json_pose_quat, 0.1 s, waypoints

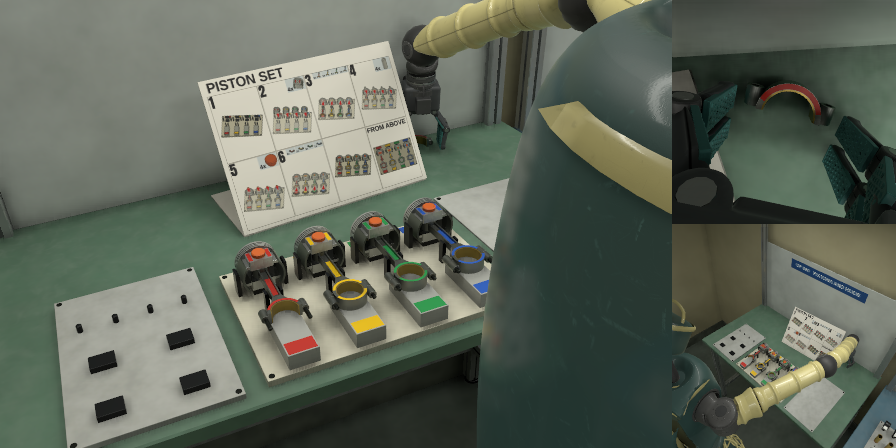R 979 -524 9, 5 -2 -100, -52 -85 -1, 91. Base. Camera -108 410 675, 72 -46 -52, -56 -82 -5
{"arm": {"position": [0.979, -0.524, 0.009], "rotation": [0.003, 0.962, -0.272, 0.028], "gripper": 0.091}, "base": [0.000, 0.000, 0.000]}

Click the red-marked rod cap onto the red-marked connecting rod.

{"arm": {"rotation": [0.009, 0.962, -0.271, 0.026], "gripper": 0.049}, "base": [0.000, 0.000, -0.001]}
